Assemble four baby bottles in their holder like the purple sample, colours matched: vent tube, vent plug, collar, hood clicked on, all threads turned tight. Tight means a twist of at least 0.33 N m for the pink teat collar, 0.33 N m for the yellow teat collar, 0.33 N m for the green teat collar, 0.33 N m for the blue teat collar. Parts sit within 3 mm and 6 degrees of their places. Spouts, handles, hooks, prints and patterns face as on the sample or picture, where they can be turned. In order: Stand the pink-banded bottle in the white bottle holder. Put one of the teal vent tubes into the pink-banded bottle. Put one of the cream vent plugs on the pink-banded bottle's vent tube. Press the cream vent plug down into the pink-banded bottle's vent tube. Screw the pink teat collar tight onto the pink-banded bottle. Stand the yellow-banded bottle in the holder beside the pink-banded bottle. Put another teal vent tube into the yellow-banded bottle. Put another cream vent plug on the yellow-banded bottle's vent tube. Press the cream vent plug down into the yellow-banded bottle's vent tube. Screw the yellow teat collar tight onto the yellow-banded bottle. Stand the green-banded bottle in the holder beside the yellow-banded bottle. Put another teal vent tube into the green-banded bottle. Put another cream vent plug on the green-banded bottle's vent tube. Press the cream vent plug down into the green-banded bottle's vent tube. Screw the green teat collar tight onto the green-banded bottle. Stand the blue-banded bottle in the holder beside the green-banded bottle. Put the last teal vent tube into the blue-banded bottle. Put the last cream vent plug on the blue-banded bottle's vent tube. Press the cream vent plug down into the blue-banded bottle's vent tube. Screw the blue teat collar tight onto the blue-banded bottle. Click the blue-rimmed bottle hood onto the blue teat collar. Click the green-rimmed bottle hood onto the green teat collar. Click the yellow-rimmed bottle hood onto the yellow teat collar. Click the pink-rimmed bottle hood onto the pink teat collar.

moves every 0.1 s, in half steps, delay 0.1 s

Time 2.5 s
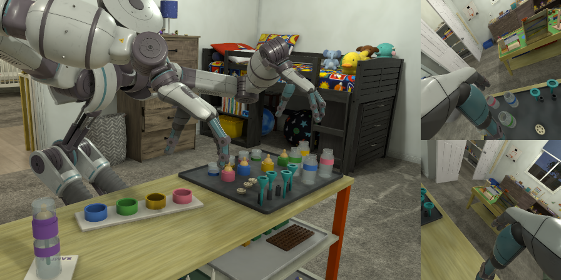C516 R494567462500600500590500456119t521486652i530630654m506630655e357489467 L583566584500600500410500544119t522514652i530370654m506370654e549561700

hold
R500496500 L500496500
R500488500e496500497 L500488500e497506492
R500476500e495494495 L500476500e496504485
R500466500e495482495 L498466500e494494485
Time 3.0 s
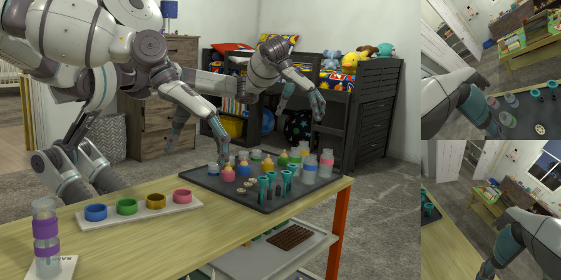C516 R494564462500600500590500456119t521486652i530630654m506630655e356488466 L583563584500600499410500544119t522514652i530370654m506370654e549562698

R498460500e496474497 L498458500e494484485
R498450500e494468499 L500450500e494480483
R500448500e496466499 L500450500500500498500e494476483
R500452500e498462502 L500452500e496472489
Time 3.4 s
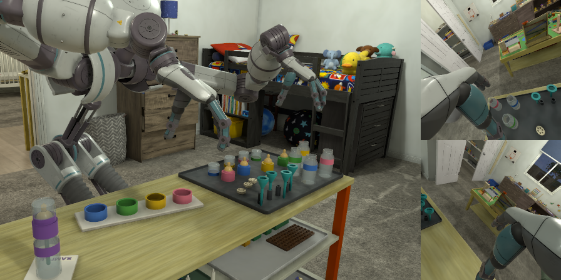C516 R493555462500600500590500456119t521486652i530630654m506630655e356484466 L583554584500600499410501544119t522514652i530370654m506370654e548559696

R500460500e498464502 L500460500e495472491
R500464500498500498500e498466502 L500464500e495472493
R500462500e498464502 L500462500e495470493
R500460500500500500500e500462500 L500460500e495470493
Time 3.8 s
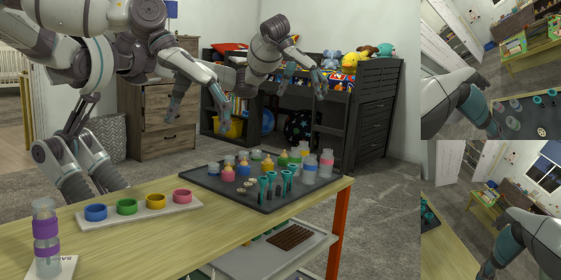C516 R494545462501600499590499456119t521486652i530630654m506630655e355474466 L583544584501600499410501544119t522514652i530370654m506370654e546551693

R500458500e500460500 L500456500e495468493
R500456500e500458502 L500456500e495466493
R500456500e500458502 L500458500e495466493
R500456500e500458502 L500458500e495466493
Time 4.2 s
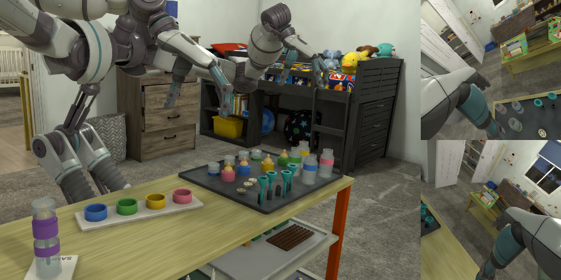C516 R494536462500600499590499456119t521486652i530630654m506630655e355465467 L583535584501600499410501543119t522514652i530370654m506370654e545544692

R500460500e500458502 L500458500e495466495
R500460500e500458502 L500460500e495464495
R500460500e498458502 L500460500e493466495
R500456500e497454504 L500458500e493464495
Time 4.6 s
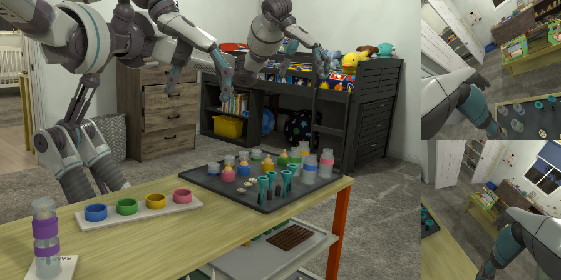C516 R494527462500600499590499456119t521486652i530630654m506630655e355456467 L583526584501600500410501543119t522514652i530370654m506370654e544537690

R500458500e497454504 L500456500e493462495
R498460500e499454504 L498460500e490466497
R500458500e499452504 L500458500e489464494
R500458500e499450504 L500458500e488462496
